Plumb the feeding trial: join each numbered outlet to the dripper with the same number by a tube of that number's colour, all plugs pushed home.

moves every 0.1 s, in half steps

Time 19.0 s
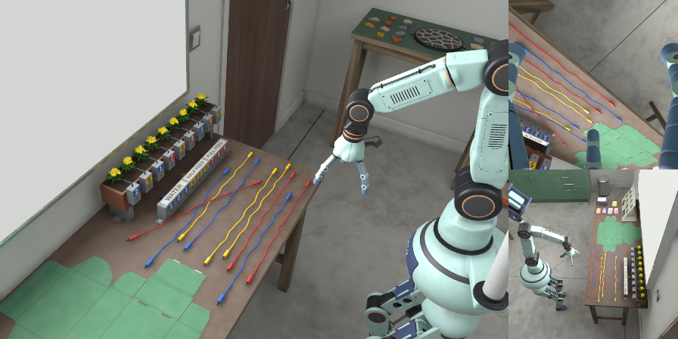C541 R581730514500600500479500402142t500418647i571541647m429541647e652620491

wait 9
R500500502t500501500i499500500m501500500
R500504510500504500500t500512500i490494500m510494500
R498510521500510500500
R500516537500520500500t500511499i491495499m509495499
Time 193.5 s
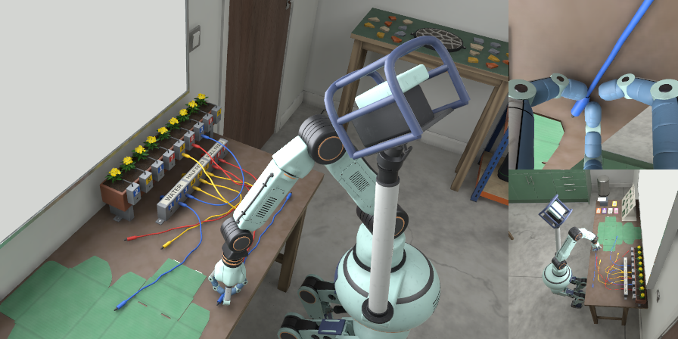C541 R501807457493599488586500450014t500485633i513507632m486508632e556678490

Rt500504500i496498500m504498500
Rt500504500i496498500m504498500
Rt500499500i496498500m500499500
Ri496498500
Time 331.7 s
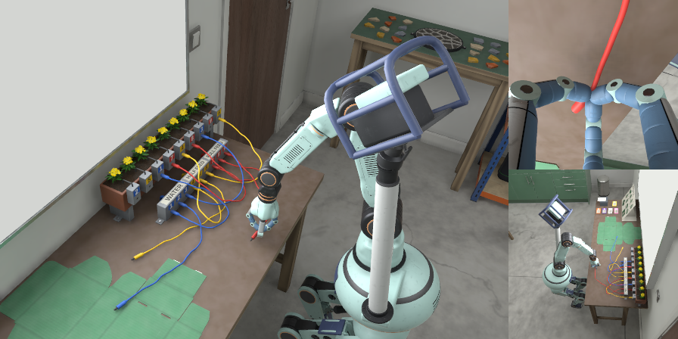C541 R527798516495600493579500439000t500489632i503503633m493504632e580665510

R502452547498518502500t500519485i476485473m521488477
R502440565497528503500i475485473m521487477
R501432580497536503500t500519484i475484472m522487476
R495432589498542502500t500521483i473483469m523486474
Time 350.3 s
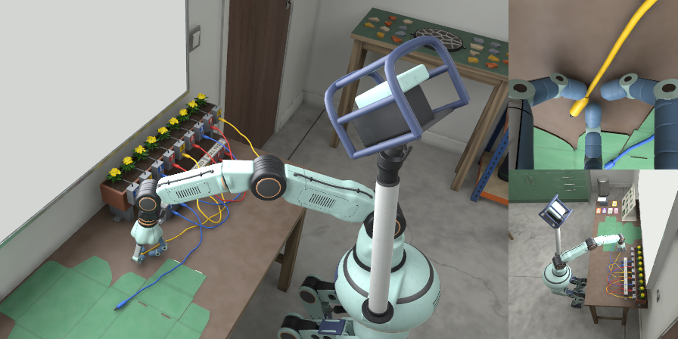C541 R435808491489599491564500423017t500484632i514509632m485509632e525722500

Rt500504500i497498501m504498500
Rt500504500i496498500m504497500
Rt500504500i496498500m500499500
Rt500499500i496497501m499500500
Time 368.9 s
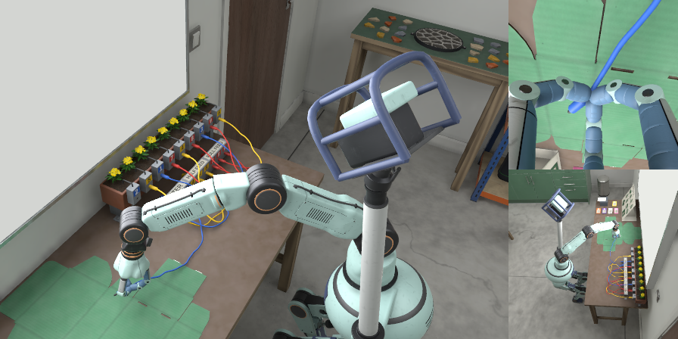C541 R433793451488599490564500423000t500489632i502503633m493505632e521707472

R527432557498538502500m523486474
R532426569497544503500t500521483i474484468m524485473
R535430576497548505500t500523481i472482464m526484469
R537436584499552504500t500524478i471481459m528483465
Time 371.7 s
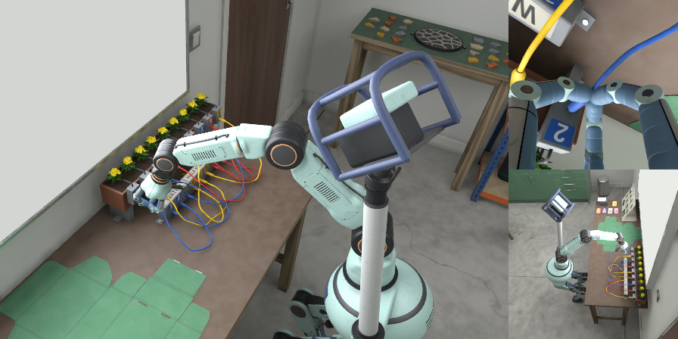C541 R434779519470595511467500406000t500490632i502503633m493505632e534691498

R492504502
R492500502501500504500
R491498504503500505500
R489496507504500507500
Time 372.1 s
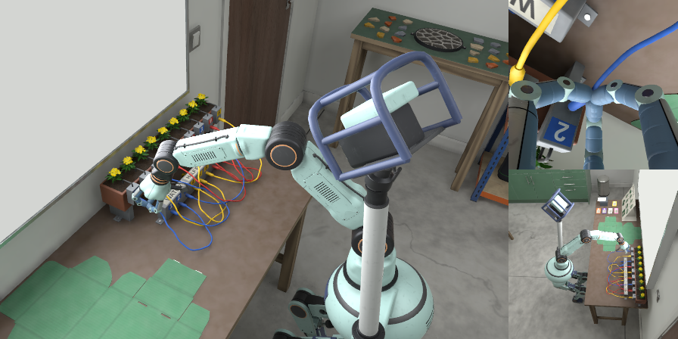C541 R433780520467594512466501406000t500490632i502503633m493505632e534691498

R487498507504500507500
R485498507
R483498508503498505500
R481498508504498507500
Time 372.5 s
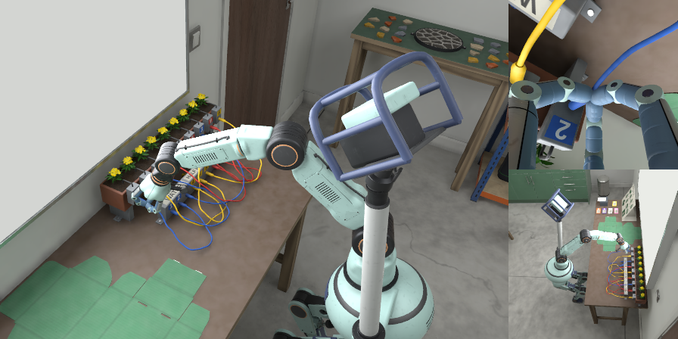C541 R432780520464592514467501406000t500490632i502503633m493505632e534691497

R480496511502500508500
R480496511
hold
hold
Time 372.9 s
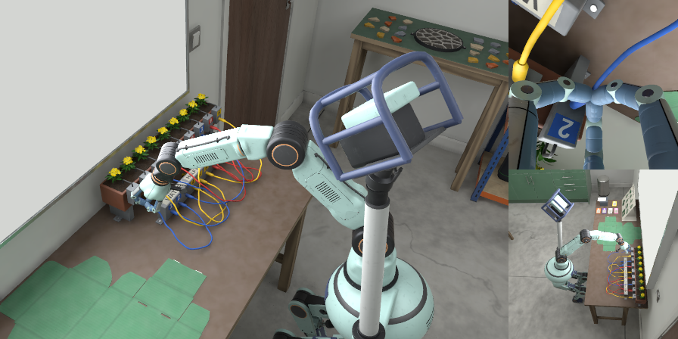C541 R431780521462591515466501406000t500490632i502503633m493505632e535690498

hold
R494498501t500522480i472482464m526484468
R502498498t500510491i487490483m514491484
R503500497t500494500i508502497m496501497
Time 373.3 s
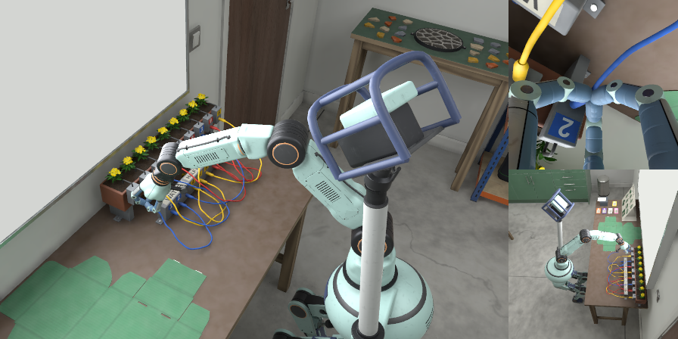C541 R431779521462591515466501406000t500489632i503503633m493505632e535689497

R503498497t500488502i516507500m489505500
R505496497t500488502i518508500m489505501
R509494496t500495501i512506502m494503503
R517484494t500490499i513508500m488507501
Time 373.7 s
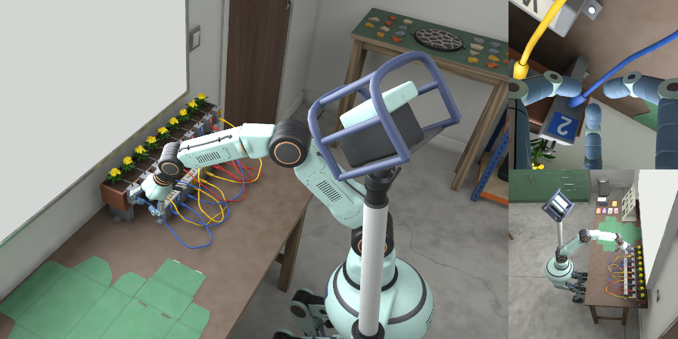C541 R433778520462591515466501406025t500478634i519510632m483510633e536688497

R527470492500502500500t500487504i519511512m480512512
R546456494498508500500t500475512i526515514m473515513
R562442501494514501500t500466512i528516511m467519511
R576432512492520502500t500461508i530518504m469518504
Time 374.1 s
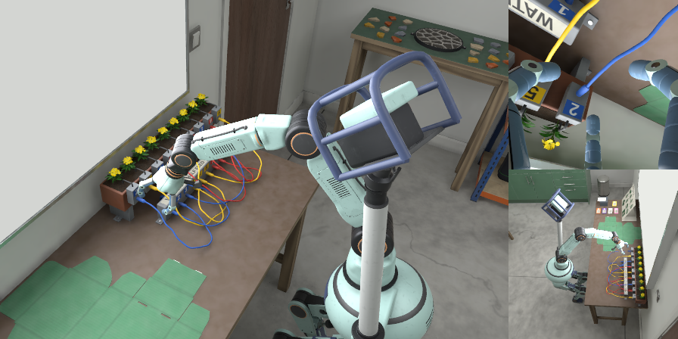C541 R444768519461591515459498409092t500447646i547527646m452528646e546679496

R587430522491524504500m478513501
R591432533489526505500t500485500i513508500
R594436543489528505500
R595438551491530506500
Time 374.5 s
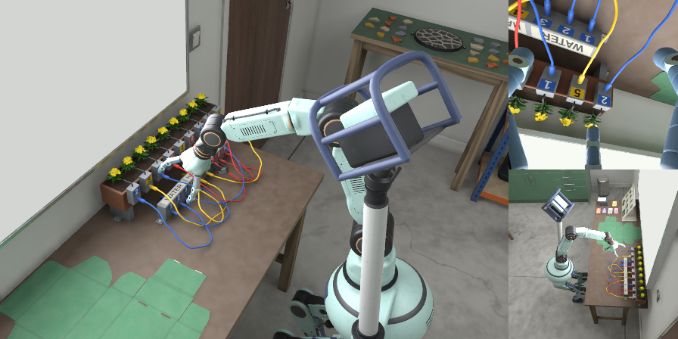C541 R464753527460590516442489419133t500426647i565538646m436537647e565667494

R594442555491528506500
R593448557492528508500
R595452559492528508500
R597456560493524506500
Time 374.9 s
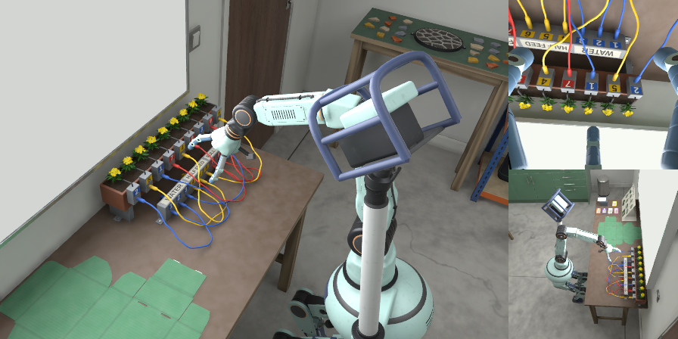C541 R485741540458589519428480434133t500426647i565538646m435537647e583660490

R595462559495520505500
R584472553497514503500
R569480544498510500500
R550488530
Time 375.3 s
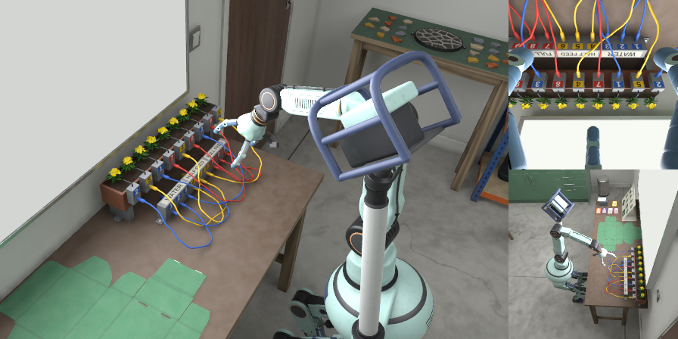C541 R502736551457588520423476442133t500426647i565538646m435537647e592658483

R531494518
R514498509
hold
hold
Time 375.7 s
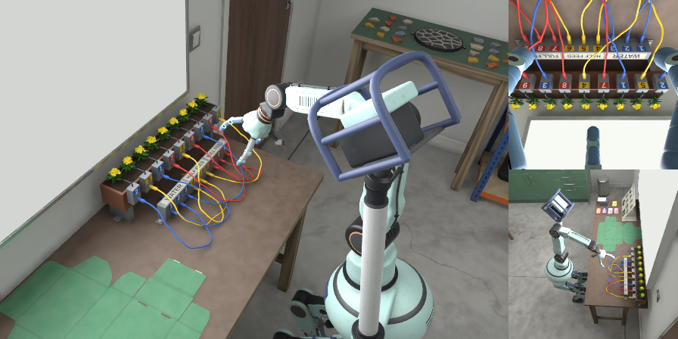C541 R505735553458588521422476442133t500426647i565538646m435537647e593658482

hold
hold
hold
hold
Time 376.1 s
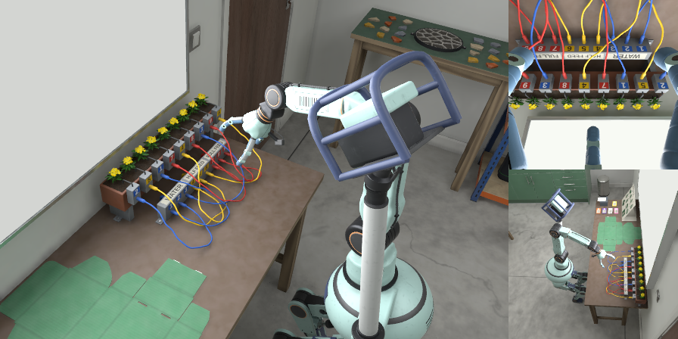C541 R505735553458588521422477442133t500426647i565538646m435537647e593658482

hold
hold
hold
hold
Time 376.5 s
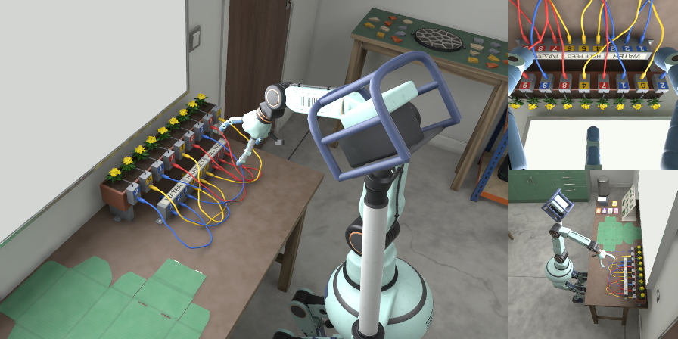C541 R505735553458588521422477442133t500426647i565538646m435537647e593658482

done
